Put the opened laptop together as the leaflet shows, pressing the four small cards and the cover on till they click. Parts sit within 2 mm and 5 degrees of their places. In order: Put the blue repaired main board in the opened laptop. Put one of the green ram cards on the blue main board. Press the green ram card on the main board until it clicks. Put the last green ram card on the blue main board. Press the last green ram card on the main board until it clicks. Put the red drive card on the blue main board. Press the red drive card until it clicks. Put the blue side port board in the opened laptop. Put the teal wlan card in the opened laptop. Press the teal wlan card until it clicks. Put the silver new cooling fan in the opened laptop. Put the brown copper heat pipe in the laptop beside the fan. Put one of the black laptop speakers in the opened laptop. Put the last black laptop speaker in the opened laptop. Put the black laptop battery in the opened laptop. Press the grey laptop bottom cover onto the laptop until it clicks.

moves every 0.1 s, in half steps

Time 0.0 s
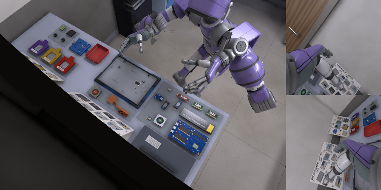C563 R475695410476506403407529525096t515488623i521606624m504606625r487607622e489741494 L533661354403525502501495600096t515512623i521394624m504394625r487393622e622700344

hold
R500496500e509508489 L500496500
R500484500e526518469 L502484501e483498499
R502468499e541516455 L502468501e472492498
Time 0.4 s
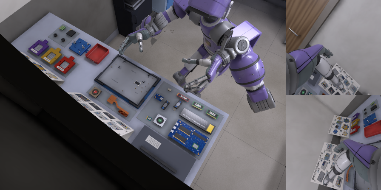C563 R475692410476506403407529525096t515488623i521606624m504606625r487607622e491743491 L533659354403524502501495600096t515512623i521394624m504394625r487393622e620700344

R502456499e548504450 L501456502e471480500
R501446502499500502500e548488450 L501446502499500502500e471470500
R501444502e541480455 L502444501e471468502
R501450502e535474465 L502452501e478468504
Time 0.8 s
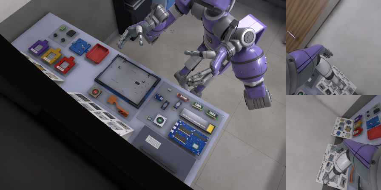C563 R475681410477505403407528524096t515488623i521606624m504606625r487607622e501740480 L534648354403523502501496600096t515512623i521394624m504394625r487393622e614694344

R500458500e533472476 L500460500e487468506
R502458499e534470480 L500458500e492466507
R502458499e535470484 L501458502e493466506
R500456500498502501500e539466482 L502456501e492466509
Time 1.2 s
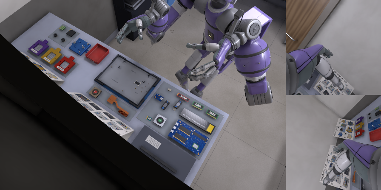C563 R475670410476505403407528524096t515488623i521606624m504606625r487607622e508734475 L534637354403523502501496600096t515512623i521394624m504394625r487393622e611686345

R500458500e541466482 L500458500e495468510
R500460500e543466483 L500460500e495468510
R500462500e547466482 L500462500e493472512
R500468500502500499500e553468482 L498468499e492478515
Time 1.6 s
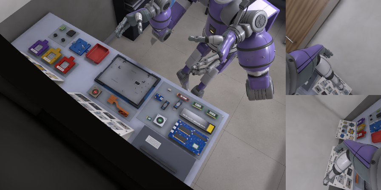C563 R475661410476504403407527524096t515488623i521606624m504606625r487607622e517726471 L534628354403523502501496600096t515512623i521394624m504394625r487393622e610679348

R498480499e561470488 L495478497e495486518
R495498497501500498500e561484486 L493494496501500498500e492500517
R497510497e541498484 L494506495e488508508
L497506497
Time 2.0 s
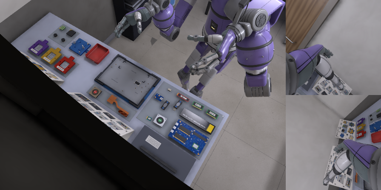C563 R475662409477506403407529524096t515488623i521606624m504606625r487607622e529722468 L533628353403525502501495600096t515512623i521394624m504394625r487393622e609679351

R500496500500502500500
hold
hold
B502501504
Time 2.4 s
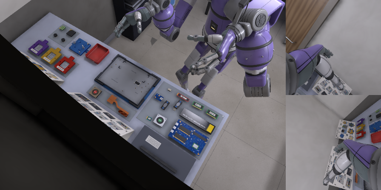C563 R475661409476506403407529525096t515488623i521606624m504606625r487607622e529722467 L533627353403524502501495600096t515512623i521394624m504394625r487393622e608679351

B507504516
B515509532
B522514547
B527517559
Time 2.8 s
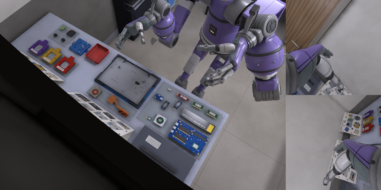C563 R479661388487506401405529514096t515488623i521606624m504606625r487607622e527722454 L543627339403524491490496599096t515512623i521394624m504394625r487393622e616679346

B529519565
B530520566
B528519563
B524515554
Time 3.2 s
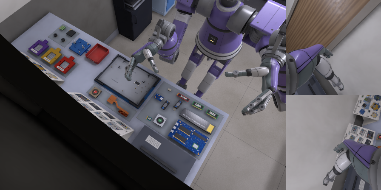C563 R491661355504506400404529498096t515488623i521606624m504606625r487607622e526722426 L562628318406524475473495596096t515512623i521394624m504394625r487393622e635679337

B519512543
B511507525
R500498506 B504503509
hold
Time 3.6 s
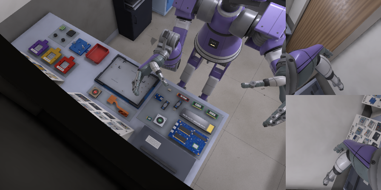C563 R499661340513506401405529489096t515488623i521606624m504606625r487607622e528722413 L573627309409524467465495593096t515512623i521394624m504394625r487393622e644679334

hold
hold
hold
hold
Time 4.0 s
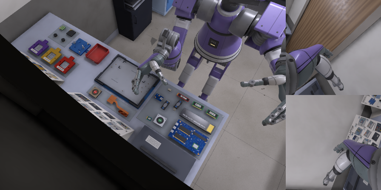C563 R499661341513506401405529489096t515488623i521606624m504606625r487607622e528722414 L573627310409524467465495593096t515512623i521394624m504394625r487393622e644679335

hold
hold
R500500500m500498500 L500500500
Ri498500500m500481499r500489501
Ri496500500m500456485r500458494
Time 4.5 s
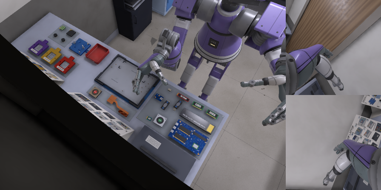C563 R499661341513506401405529489096t515488623i521606624m504600625r488604622e528722414 L573627310409524467465495593096t515512623i521394624m504394625r487393622e644679335

Ri495500500m502446462r502437467
Rm502461457r503452448
Ri498500500m502484471r502481459
Rr501497481
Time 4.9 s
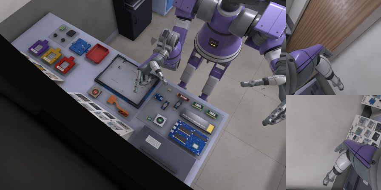C563 R499661341513506401405529489071t515488623i515605624m506543580r490540572e528722414 L573627310409524467465495593096t515512623i521394624m504394625r487393622e644679335

Rm500499494r500499493
Ri500499500m500500495r500500495
R503504497502498501500t500506502i500494502
R510508491505496503500t500511501i500489501e487502506
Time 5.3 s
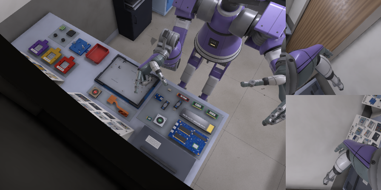C563 R499661340514507401405528489066t515491624i515601625m506543574r490540566e528722414 L573627310409524467465495593096t515512623i521394624m504394625r487393622e644679335

R523518481509492508500t500511501i500485498e469502515
R537530468515488514500t500510499i500489495e452500520
R546540459520482517500t500509495i500490488e438492522
R552546458522480519500t500511489i501489485e429482521
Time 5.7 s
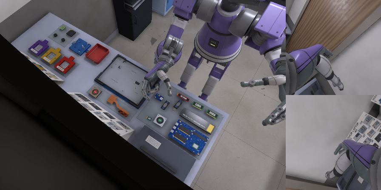C563 R508669333522521405404520482041t516506622i516582616m506543574r490540566e518722418 L573627310409524467465495593096t515512623i521394624m504394625r487393622e644679335

R555550459523478520500t501511484i501491489e428472519
R555554461523478522500t500510487i500497495e431464514
R554556463523478520500t500504493i500498499e436456508
R553560468523478520500t499499500e458464500
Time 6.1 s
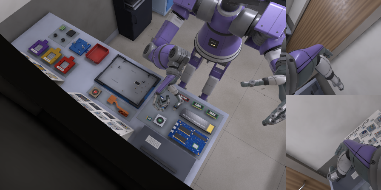C563 R519681325531539413405510471027t516517607i516576608m506543574r490540566e504714421 L573627310409524467465495593096t515512623i521394624m504394625r487393622e644679335

R552562472523478520500t500501499e488482493
R553564476523478520500e491480490
R552566478523476520500e488476489
R547570482523478520500e497486488
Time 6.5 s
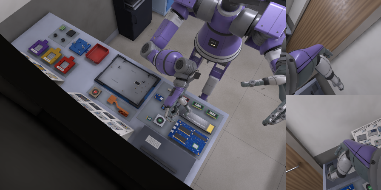C563 R532698319537560429411501455026t516518606i516575608m506543574r490540566e501709419 L573627310409524467465495593096t515512623i521394624m504394625r487393622e644679335

R547572488523478520500e509496487
R548572492521478521500e513498488
R546576495523478520500e513500488
R541578498523478520500e513502488
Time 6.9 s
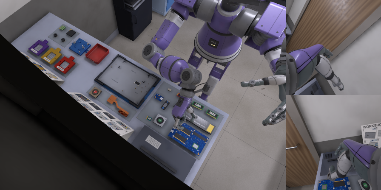C563 R542715318536577447420497441026t516518606i516575608m506543574r490540566e504709416 L573627310409524467465495593096t515512623i521394624m504394625r487393622e644679335

R538582501523478520500e514504490
R535578506521478521500e514502492
R534582511523478520500e517504493
R531584514523478520500e517506493
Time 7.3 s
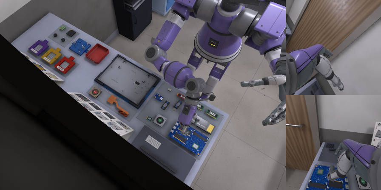C563 R549731320531588464430496429026t516518606i516575608m506543574r490540566e507710414 L573627310409524467465495593096t515512623i521394624m504394625r487393622e644679335

R526588517523478520500e515508494
R524590518522480519500e517510495
R519592515517484514500e521516500
R511590509509490510500e519520507
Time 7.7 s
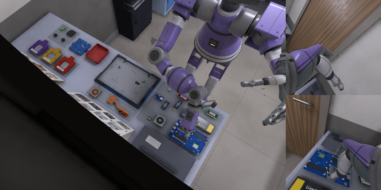C563 R554754324522596484442500418026t516518606i516575608m506543574r490540566e511712413 L573627310409524467465495593096t515512623i521394624m504394625r487393622e644679335

R504570505504496505500
R501546504
R500524500
hold
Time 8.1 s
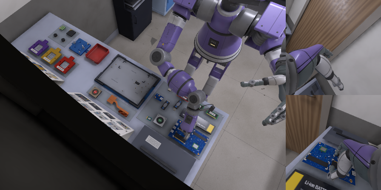C563 R554763325521597485443500418026t516518606i516575608m506543574r490540566e514716414 L573627310409524467465495593096t515512623i521394624m504394625r487393622e644679335

R500500500
hold
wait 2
Re513518509
Re528536519
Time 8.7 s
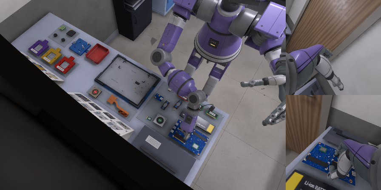C563 R554763325521597485443500418026t516518606i516575608m506543574r490540566e515717415 L573627310409524467465495593096t515512623i521394624m504394625r487393622e644679335

Re538542522
Re539536520
Re534530517
R500502500500500500500
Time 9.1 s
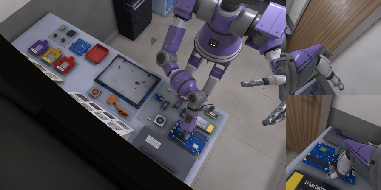C563 R554763325521597485443500418026t516518606i516575608m506543574r490540566e522725419 L573627310409524467465495593096t515512623i521394624m504394625r487393622e644679335

hold
hold
hold
R500504500
R500510500
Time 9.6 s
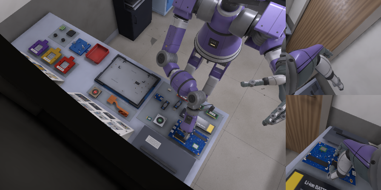C563 R554764325521597485443500418026t516518606i516575608m506543574r490540566e523725420 L573627310409524467465495593096t515512623i521394624m504394625r487393622e644679335

R501518502
R501524502
R500520500
R502512499
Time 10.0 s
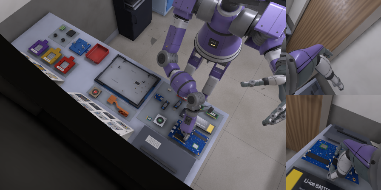C563 R554768325521597485443500418026t516518606i516575608m506543574r490540566e524727421 L573627310409524467465495593096t515512623i521394624m504394625r487393622e644679335

hold
R500504500i500501500
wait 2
Rt500504500i500496500
hold
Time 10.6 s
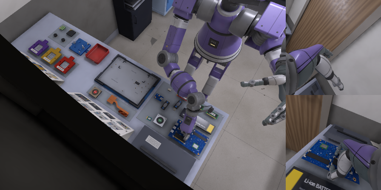C563 R554768325521597485443500418023t516520606i517573607m506543574r490540566e524727421 L573627310409524467465495593096t515512623i521394624m504394625r487393622e644679335

Ri501496500
Rt501502500i501496501
Ri501496501
Rt501503500i500501500
Rt500502499i500498499
Rt500504499i500495498m500500497r500500497
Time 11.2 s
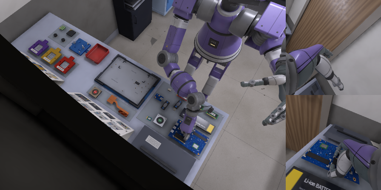C563 R554768325521597485443500418019t517523606i517570607m506543574r490540566e524727421 L573627310409524467465495593096t515512623i521394624m504394625r487393622e644679335

Rt500506498i501492497
Rm500500497r500500497
Rt500508498i501491497m500500497r500500497
Rm500500497
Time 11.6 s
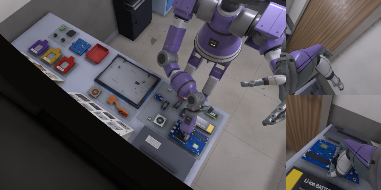C563 R554768325521597485443500418019t517523607i517570608m506543569r490540561e524727421 L573627310409524467465495593096t515512623i521394624m504394625r487393622e644679335

Rm500500497r500500497
hold
Rm500500497r500501497
R500496500
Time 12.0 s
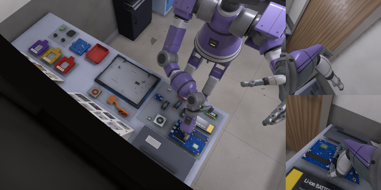C563 R554768325521597485443500418019t516523607i517570608m506543566r490541558e524727421 L573627310409524467465495593096t515512623i521394624m504394625r487393622e644679335

R500484500m500500497r500501498
R492466507t500507497i501492497m500501498r500501498
R475450522t500504498i501495498
R455452538r500501500
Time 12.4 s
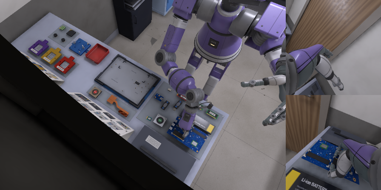C563 R551760328521597485443500418019t516523607i517570608m506544563r490542556e521726422 L573627310409524467465495593096t515512623i521394624m504394625r487393622e644679335

R435466555i501494498
R424482566t500505498i501493497r500501500e431502562
R418486570t500506498i501492497e427496571
R420488569t500507498e436492573
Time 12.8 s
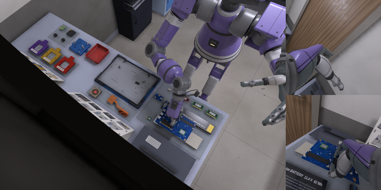C563 R534756343521597485443500418019t516523607i517570608m506544563r490543556e507727435 L573627310409524467465495593096t515512623i521394624m504394625r487393622e644679334

R420488569i502491496m500501499e440488578
R421490571e442482580
R418490570t500508497
R418490570
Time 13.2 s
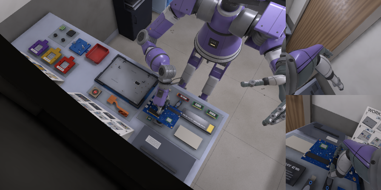C563 R519754357521597485443500418020t516523607i517570608m506545562r490543556e494723453 L573627310409524467465495593096t515512623i521394624m504394625r487393622e644679335

R420490569
R420492569
R420494567
R420498567e465438585
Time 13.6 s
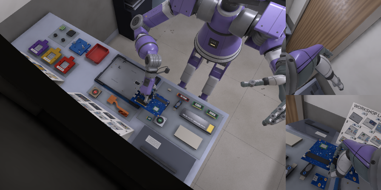C563 R500752374521597485443500418019t516523607i518570608m506545562r490543556e486714473 L573627310409524467465495593096t515512623i521394624m504394625r487393622e644679335

R420504569e468432582
R418506570
R419510572
R420506567
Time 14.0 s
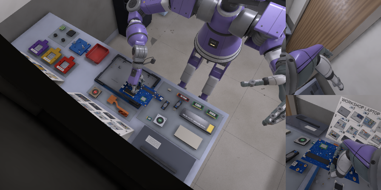C563 R482754390521597485443500418019t516523607i518570608m506545562r490543556e481699490 L573627310409524467465495593096t515512623i521394624m504394625r487393622e644679334

R422510567
R422510567
R422510569
R420510569
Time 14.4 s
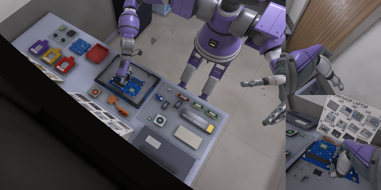C563 R465756405521597485443500418019t516523607i518570608m506545562r490543556e480683500 L573627310409524467465495593096t515512623i521394624m504394625r487393622e644679334

R420510569
R424516566
R435526557
R455530538
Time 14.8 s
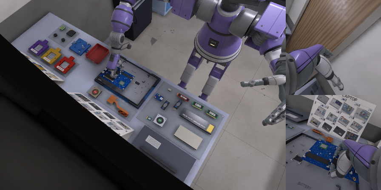C563 R450760418521597485443500418019t516523607i518570608m506545562r490543556e480675503 L573627310409524467465495593096t515512623i521394624m504394625r487393622e644679334

R482530516
R497524503
R500510500
R500502500501500502500
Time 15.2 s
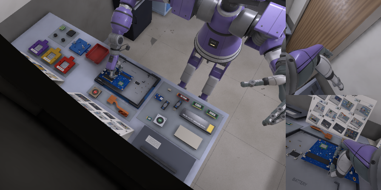C563 R449764420521597485443500418019t516523607i518570608m506545562r490543556e480678503 L573627310409524467465495593096t515512623i521394624m504394625r487393622e644679334

hold
R500498500
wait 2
R500500500
R500502500
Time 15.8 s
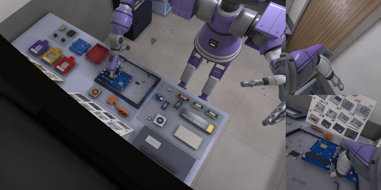C563 R449764420521597485443500418019t516523607i518570608m506545562r490543556e480678503 L573627310409524467465495593096t515512623i521394624m504394625r487393622e644679334

R502508499500502500500
R502512499501504502500
R500514500
R500512500
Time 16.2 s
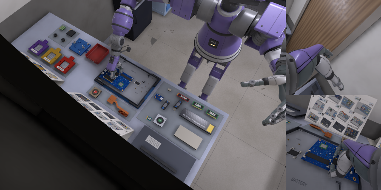C563 R449767420520597485442500419019t516523607i518570608m506545562r490543556e480680503 L573627310409524467465495593096t515512623i521394624m504394625r487393622e644679334

R500510500
R500506500
R500504500
hold
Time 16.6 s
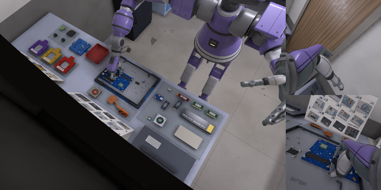C563 R449768419520597485442500419020t516523607i518570608m506545562r490543556e480681502 L573627310409524467465495593096t515512623i521394624m504394625r487393622e644679334

hold
Rt501506498i501493497
R500498500t500502499i500498499
R500496500t500499500i500501500
R500494500t500498500
R500484500t500497500i500502500
R504474499t499496500i499505500m500499504r500499504
